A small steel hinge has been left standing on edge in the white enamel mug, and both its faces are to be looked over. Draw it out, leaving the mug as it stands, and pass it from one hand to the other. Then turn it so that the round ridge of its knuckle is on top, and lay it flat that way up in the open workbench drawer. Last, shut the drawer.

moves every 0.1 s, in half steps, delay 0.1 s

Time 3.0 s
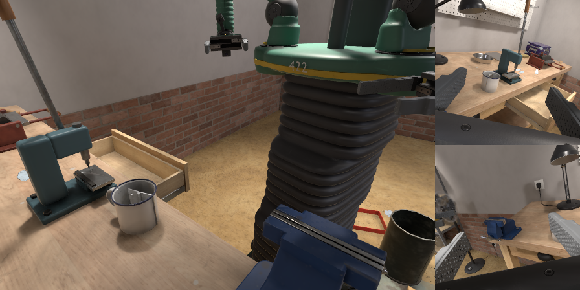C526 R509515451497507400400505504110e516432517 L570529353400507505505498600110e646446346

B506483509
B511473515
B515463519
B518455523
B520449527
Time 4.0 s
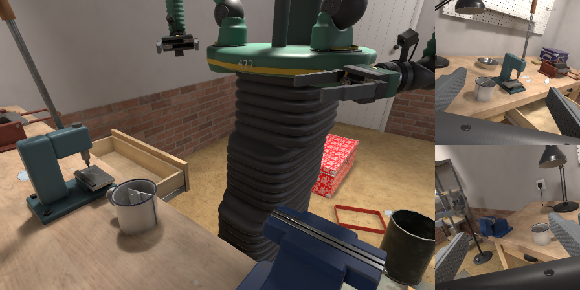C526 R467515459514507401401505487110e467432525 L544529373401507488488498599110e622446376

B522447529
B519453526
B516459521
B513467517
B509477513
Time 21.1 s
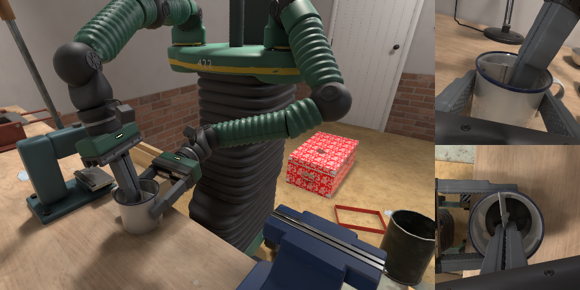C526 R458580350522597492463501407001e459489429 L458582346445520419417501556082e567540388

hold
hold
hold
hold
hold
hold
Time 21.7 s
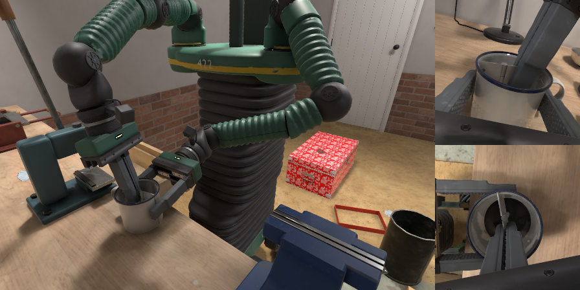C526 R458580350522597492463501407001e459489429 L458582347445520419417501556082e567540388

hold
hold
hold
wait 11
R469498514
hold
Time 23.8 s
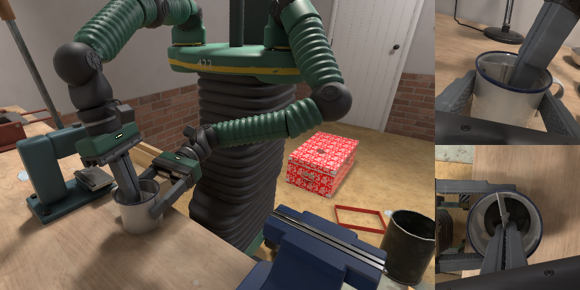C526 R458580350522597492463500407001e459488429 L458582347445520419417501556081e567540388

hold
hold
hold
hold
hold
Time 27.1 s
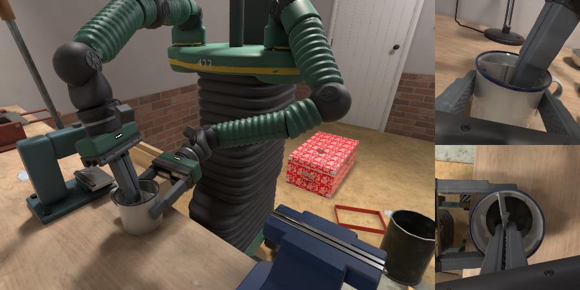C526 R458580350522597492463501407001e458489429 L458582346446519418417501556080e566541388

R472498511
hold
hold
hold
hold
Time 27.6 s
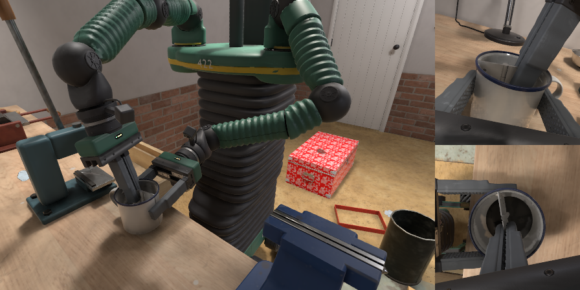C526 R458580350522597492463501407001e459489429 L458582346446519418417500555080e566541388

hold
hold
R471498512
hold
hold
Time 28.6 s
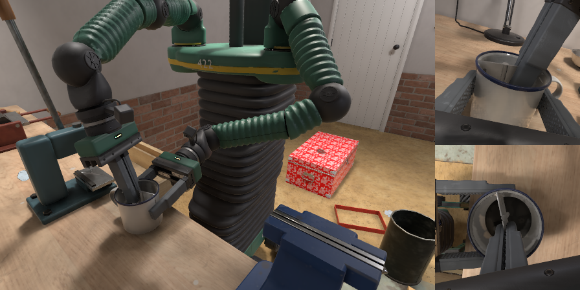C526 R458580350522597492463501407001e458489429 L458582347446519418417500555080e566541388

hold
hold
hold
hold
hold
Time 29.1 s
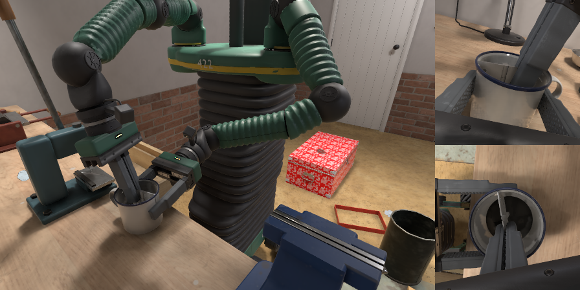C526 R458580350522597492463501407001e459489429 L458582346446519418417500555080e566541388

hold
hold
hold
hold
hold
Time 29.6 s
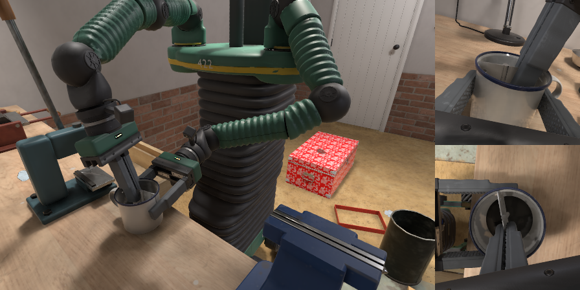C526 R458580350522597493463502407001e458490429 L458582346446519418417501555080e566541388

hold
hold
hold
hold
hold
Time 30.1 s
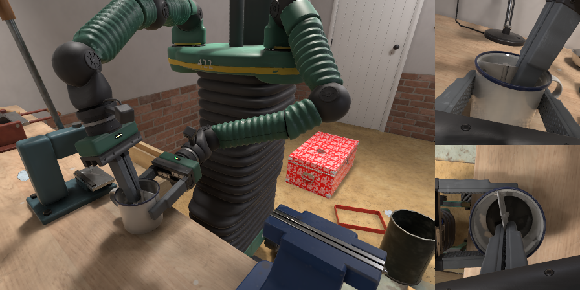C526 R458580350522597493463502407001e459489429 L458582346446519418417501555080e566541388

hold
hold
hold
hold
hold
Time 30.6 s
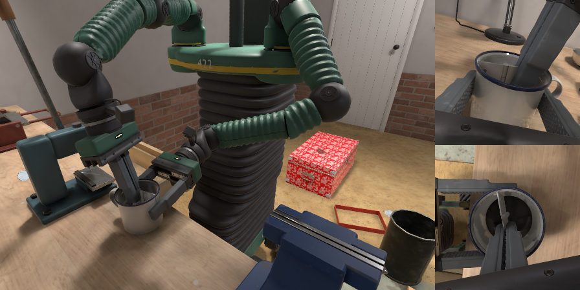C526 R458580350522597492463501407001e459489429 L458583346446519418417501555080e566541388

hold
hold
hold
L521496489
hold
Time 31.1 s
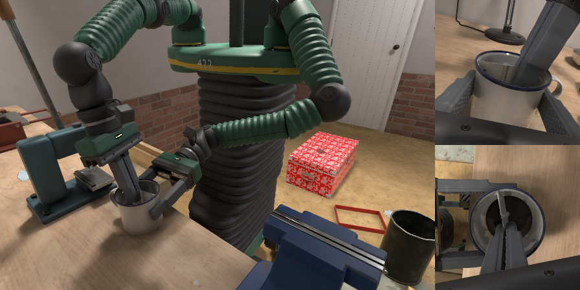C526 R458580350522597492463501407001e459489429 L458583346446519418417501555080e566541388

hold
hold
hold
hold
hold
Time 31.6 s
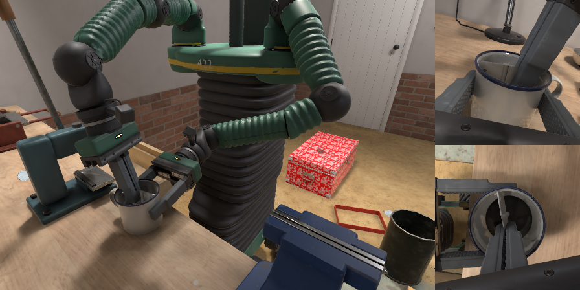C526 R458580350522597492463501407001e459489429 L458583346446520418417501555080e566541388

hold
hold
hold
hold
hold
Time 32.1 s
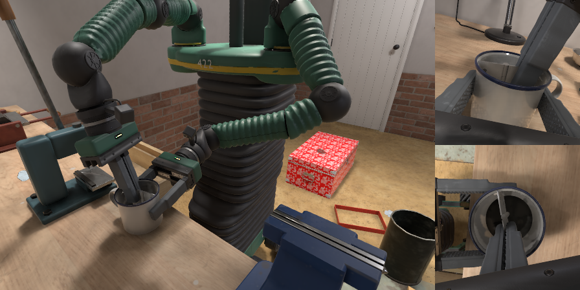C526 R458580350522597492463501407001e459489429 L458583346446519418417501555080e566541388

hold
hold
hold
hold
R472498511
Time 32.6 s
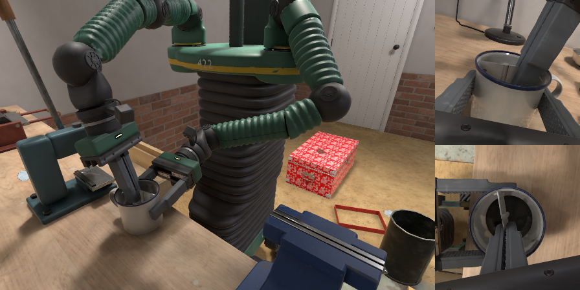C526 R457580350522597492463501407001e459489429 L458583346446519418417501555080e566541388

hold
hold
hold
hold
hold
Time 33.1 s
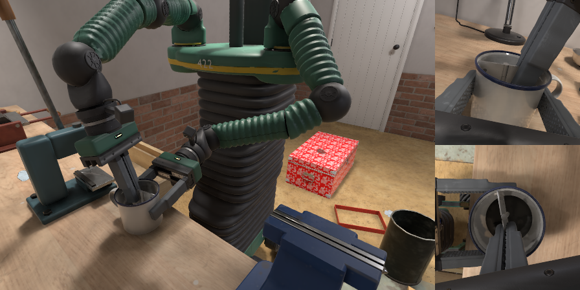C526 R457580350522597492463501407001e459489429 L458583346446519418417501555080e566541388

hold
hold
hold
hold
hold
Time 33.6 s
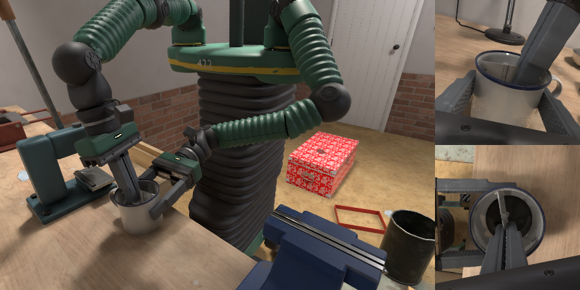C526 R457580350522597492463501407001e458489429 L458583346446519418417501555080e566541388

L522496487
hold
hold
hold
hold
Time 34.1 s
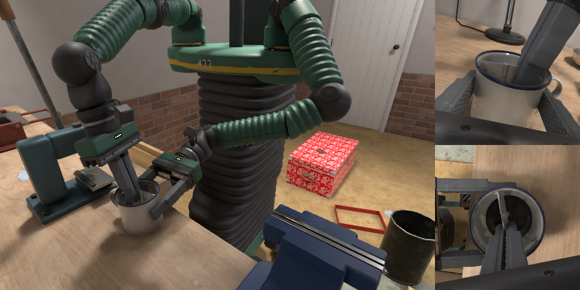C526 R457580350522597492463501407001e458489429 L458583346446519418417501555080e566541388

hold
hold
hold
hold
hold
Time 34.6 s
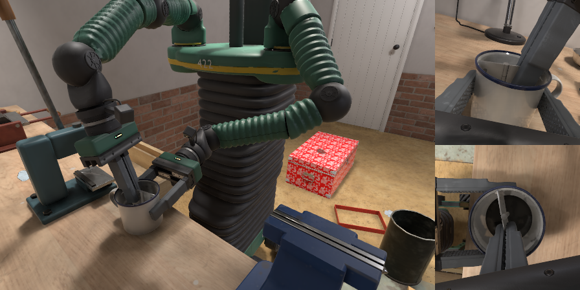C526 R457580350522597492463501407001e459489429 L458583346446519418417501555080e567541388

hold
hold
hold
hold
hold
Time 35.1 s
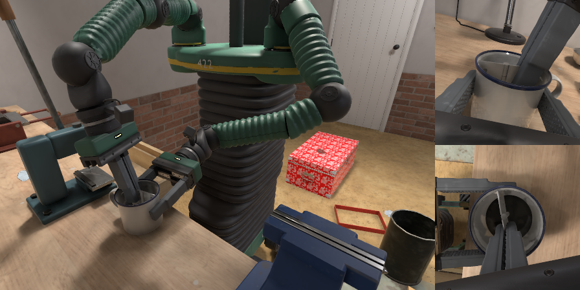C526 R457580350522597492463501407001e458489429 L458583346446520418417501555080e567541388

hold
hold
hold
hold
hold
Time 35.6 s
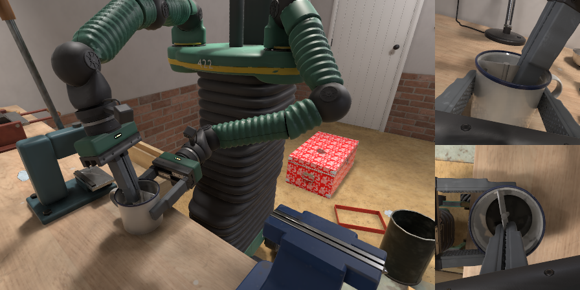C526 R457580350522597493463502407001e458489429 L458582346446519418417501555080e566541388

hold
R472498511
hold
hold
hold
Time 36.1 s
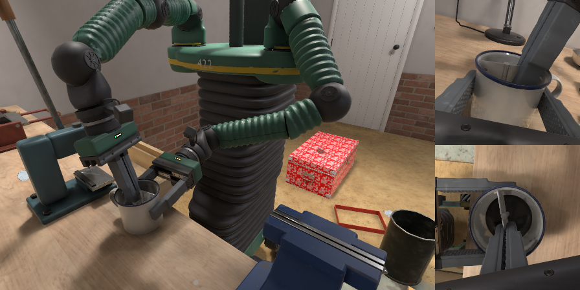C526 R457580350522597492463501407001e458489429 L458583346446519418417501555080e566541388

hold
hold
hold
hold
hold
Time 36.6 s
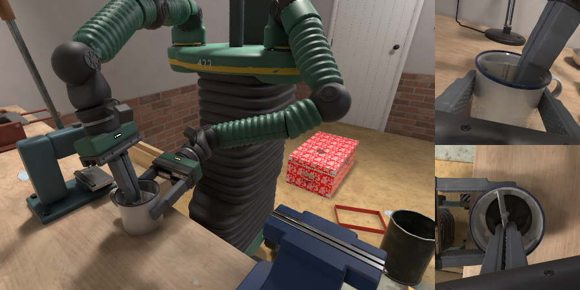C526 R457580350522597493463501407001e458489429 L458583346446519418417501555080e566541388

hold
hold
hold
L522496487
hold
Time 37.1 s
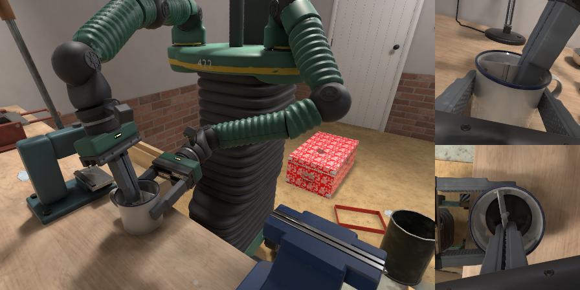C526 R457580350522597493463501407001e458489429 L458583346446519418417501555080e566541388

hold
hold
hold
R472500511
hold
hold
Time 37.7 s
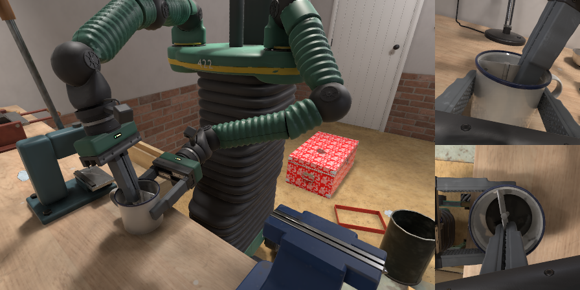C526 R457580350522597493463502407001e458489429 L459583346446519418417501555079e567541388

hold
hold
hold
hold
hold
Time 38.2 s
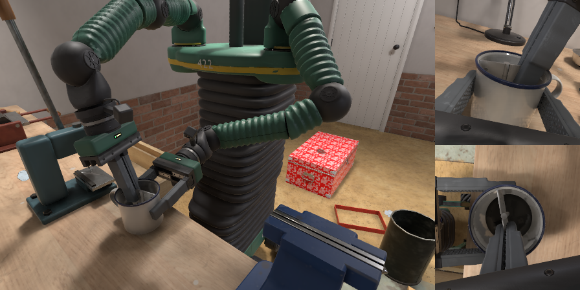C526 R457580350522597493463502407001e458489429 L459583346446518418417501555079e567541388

hold
hold
hold
hold
hold
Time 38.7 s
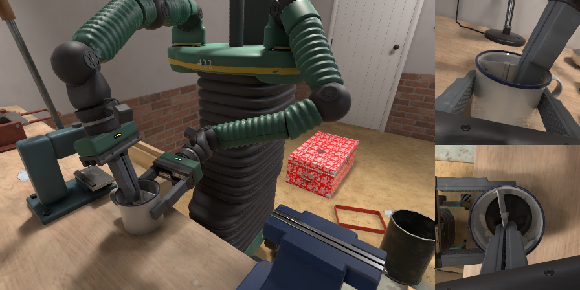C526 R456580350521597493463501407002e458489429 L459583346447518418416501555079e567541388

hold
hold
R479500511
L516496491
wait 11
R481500510 L499496497
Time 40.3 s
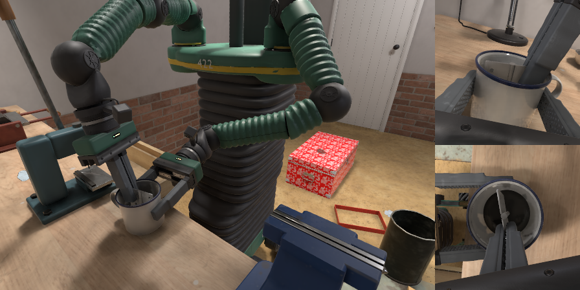C526 R456580350521597492462501407001e458488429 L459582346447519417416501554079e567541388

R484498509 L486496503
R490484509499500504500 L485496505
R498468510496500505500 L492496503500498500510
R503450510492500503500 L499496502500500500500
R503442510490500503500
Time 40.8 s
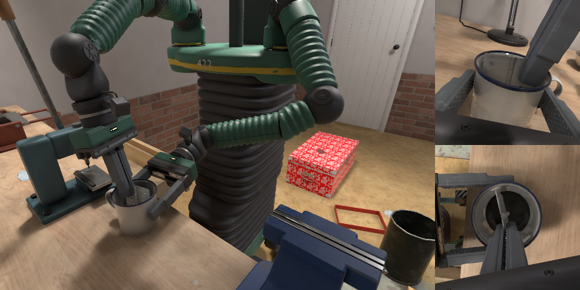C526 R454576351518598490462498407001e458482429 L457583346449519416415500552089e563542389

R503434510490500503500
R503430510490500505500
R503430510490498505500 L499498504
R503434514490496505500 L503496510
R505452530488490502500 L515490532
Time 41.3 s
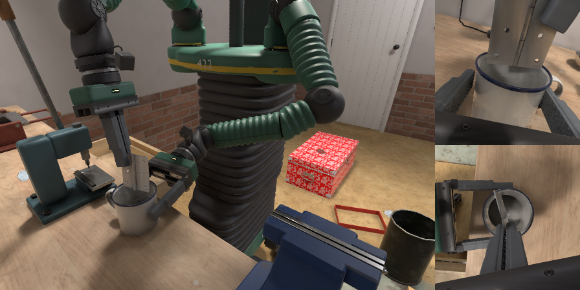C526 R455559353514597480463487408001e460459434 L457583346449519416415500552089e564542389

R510472547487482499500 L532484556
R515488555486478499500 L541480565500502500500e539500509
R513496559487476499500 L542478564498508499500
R513502559488474497500 L539478550498520499500
R514504557489474496500 L536480534498530499500
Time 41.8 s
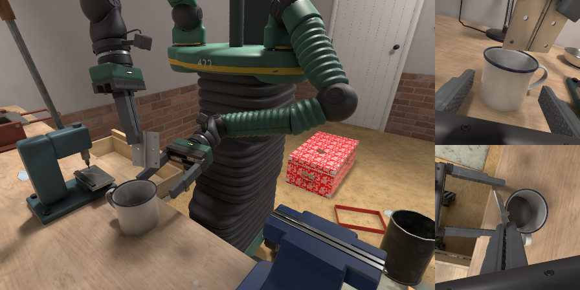C526 R458555365518594471480475405001e457443445 L466579360444519419418500557089e571541390

R514504557488476497500 L532484521499536497500
R514502557488476497500 L528484515497538497500
R512502556488476497500 L527484513497538497500
R511504554488476497500 L526484515499538497491
R510504551488474497500 L523484518499538497500
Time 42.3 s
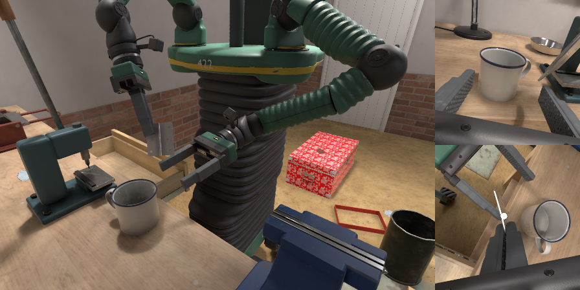C526 R462556380527590466502464407001e445437455 L474575365421519441441503581089e587521382

R507504548488474497500 L522484520497538497500
R506502545488476497500 L519484523497538497500
R505502543488476497500 L516486526499536497500
R504502540488474497500 L511486528499536497500
R502504537488474497500 L507486531499538497500
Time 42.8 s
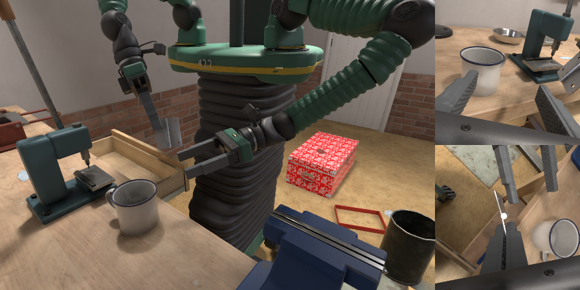C526 R464558391536585463522453414001e431438465 L480571371407521471472505596080e594500380

R501504535488476497500 L506486535499538497500
R500504532488476497500 L503488536496538499500
R499502530488476497500 L500486539496538499500
R498502527488476497500 L499486540499538497500
R497504525488476497500 L498486542499538497500
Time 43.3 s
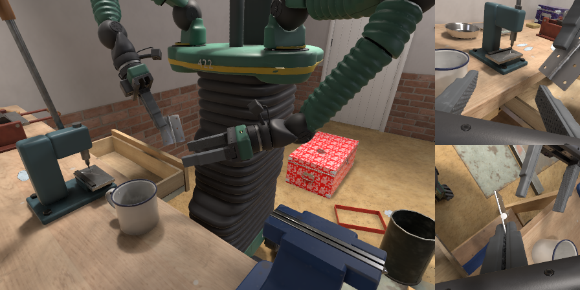C526 R464560399546581463540444428001e419445473 L481569379403523505507508599080e588486375

R495504524488476497500 L496486543499538497500
R493504523488476497500 L495486545499536497500
R495504524488476497500 L495486545499536497500
R495504524488476497500 L492486546498538499500
R495504524488476497500 L492486548496538499500
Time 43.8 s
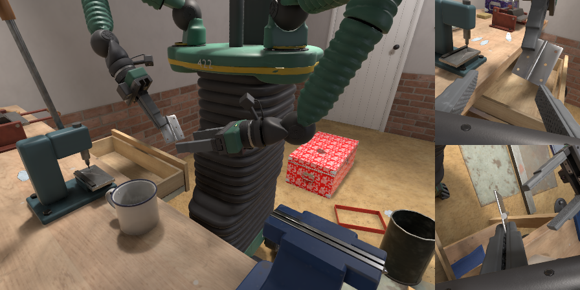C526 R463561405556576466554436445001e411452480 L480566391411526537540508591080e573476371

R502508518490480498500 L492488546497536497500
R509512510492486499500 L493488545499534497500
R507508505496492500500 L497490529501522498500
R503502503 L500496511500508500500
hold
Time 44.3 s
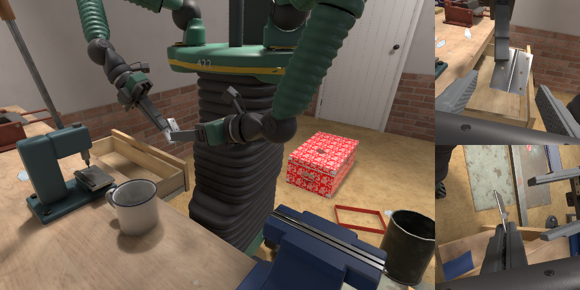C526 R463564408561573469560432458001e407459483 L479564400425528559563508577080e559472369

R504496501
hold
hold
R500496500
R501496498
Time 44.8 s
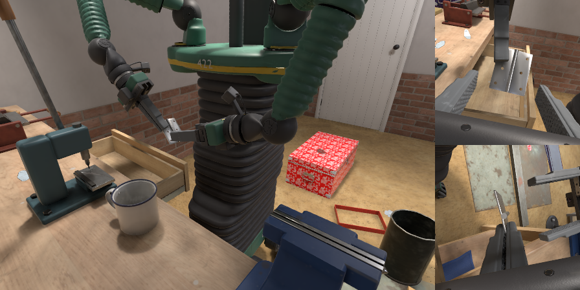C526 R464564408561573469560432458001e407459482 L479564400424528559563508577080e558472369

hold
L501496503
R499498502
hold
L492500510
L475506527497504501500
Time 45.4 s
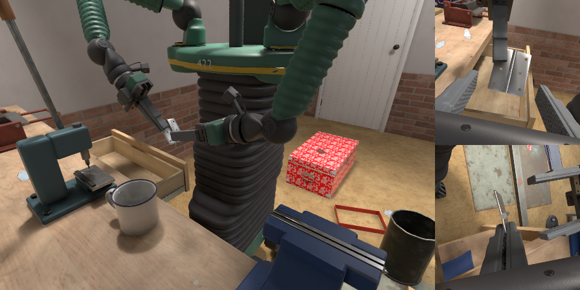C526 R464564407561573469560432458001e407459482 L479564400424528559563508577080e558472369

R501496503 L466510536497504503500
L468510533497502501500
L475508527
L479506522
L485504516
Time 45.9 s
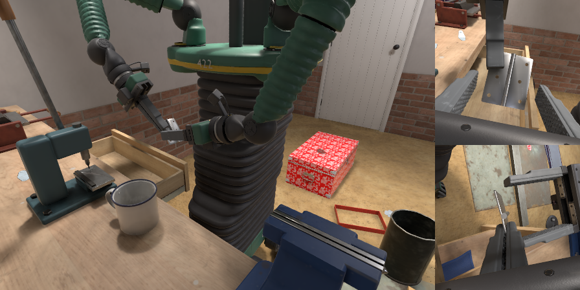C526 R464564407561573469560432458001e407459482 L471567408425528560565510575080e554476368

L492500510
L499498504
hold
L502498501500500500497
hold
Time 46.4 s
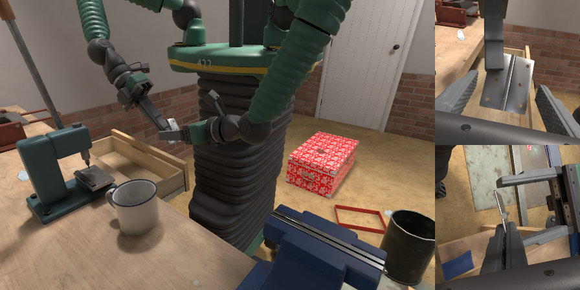C526 R464564407561573469560432458001e407459482 L469567409425528560565510575080e553477368

L501496503500500500497
hold
L501498503497500501497
hold
L499496502500500500497
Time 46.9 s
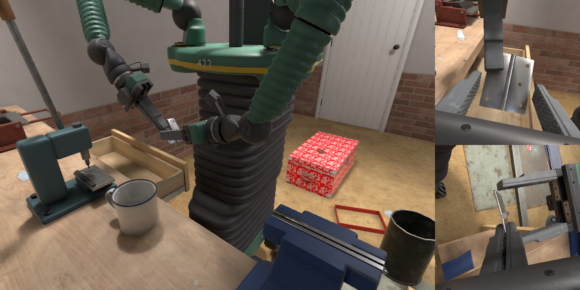C526 R464564407561573469560432458001e407459482 L469567409425528560565511575072e553477368

hold
L501498503500500500497
L501498503
L502498501500500500497
hold
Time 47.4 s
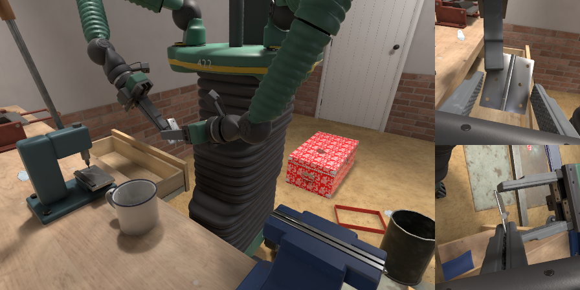C526 R464564407561573469560432458001e407459482 L469567409425528560565510575063e553477368

L501496503500500500497
hold
L501496503500500500497
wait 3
R501498503500500500520
hold
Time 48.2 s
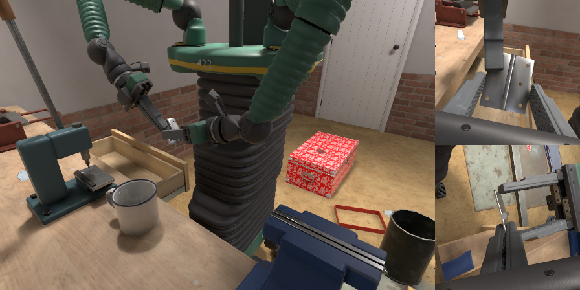C526 R464564407561573469560432458001e407459482 L469567409425528560565510575061e553477368

hold
hold
R493488506
R475468514
R461448523
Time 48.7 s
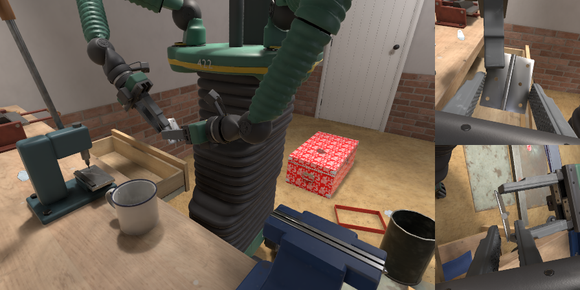C526 R463563408561573469560432458021e407459483 L469567409425528560565510575061e553477368

R450438528
R454456525495500502500 L496508500496500494500
R467502517488502508500 L485530494489496483500
R481538510483506515500 L477548489485492473500
R486552509483506517500 L474554490482490469500
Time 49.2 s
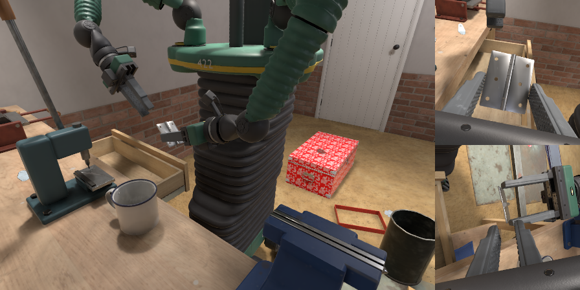C526 R452554413558573465562432460021e408452494 L468571408427534558565509576061e551476368

R487550510483506517500 L472552493482490469500
R488550515482506519500 L472550500483492467500
R489548517482506519478 L469548503483492467500
R489546522483508517500 L463548507482490469500
R492546527483508517500 L457546517480490469500
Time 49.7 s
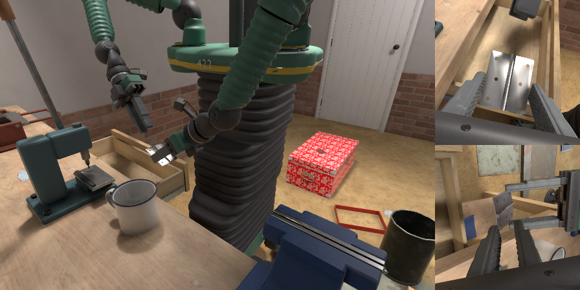C526 R448569416544575450570437468013e403460500 L460586407437563545560503580061e538473370

R492546531482506519500 L450542530480492469500
R493546534482506519500 L445538543481492471500
R497546540483508517500 L438530555483494472500
R501544548485508518500 L434530558486494475500
R500540554485506518500e502566565 L437540557487494480500
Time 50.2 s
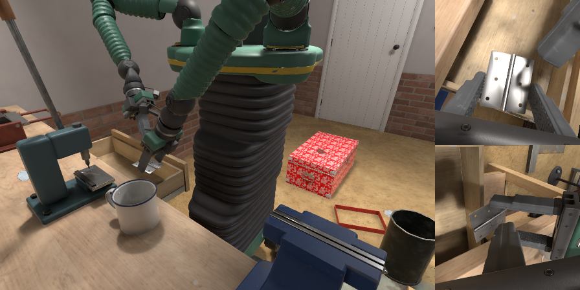C526 R446582424529571435578443473000e399476513 L445598416455585529555500584061e522480375

R503538557483506515500e510568577 L448554544489496485500
R513532559484504513500 L463568522493498491500
R522530560487504512500e536568594 L476576506
R514530562489504513500e552560604 L492584493
R512528563489504513500e571554614 L495576490
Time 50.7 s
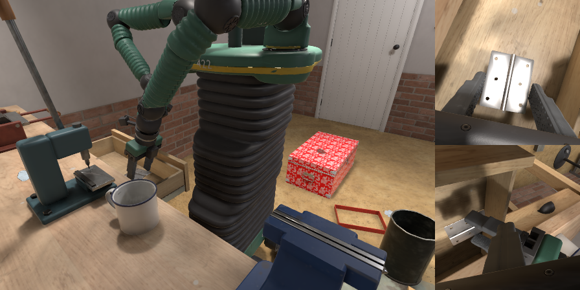C526 R447593439514563424584451476000e404495536 L433614426467592521553500585061e502493387

R512528563489504513500e589550617 L499560491
R512526563487504512500e612546615 L500540494
R509528564487506512500e594532582 L502524494
R509530566489506513500e544512535 L501516496
R510528562489504513500 L501516498
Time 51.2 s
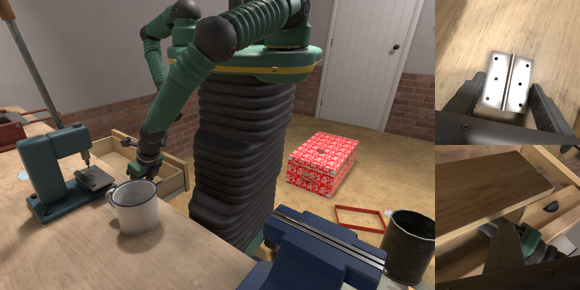C526 R449601456503554416588459477000e428508564 L432630424466592521553500585061e501507390

R509520549490502509500 L501512498
R507508526494500504500 L501504498
hold
R503498499
hold
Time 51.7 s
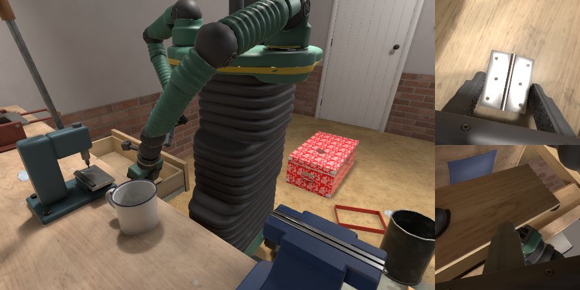C526 R451606467498548412590463478000e428509564 L431632424466592521553500585061e501509391

hold
hold
R503498499
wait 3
L503500499498500499515
hold
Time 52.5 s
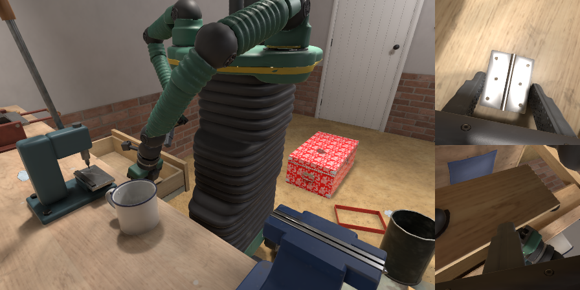C526 R451606467498549413590463478000e429509564 L431632424466592521553500585061e501509391

hold
hold
R503502499 L505486504
R501510498 L503458503
R498518495 L504430501
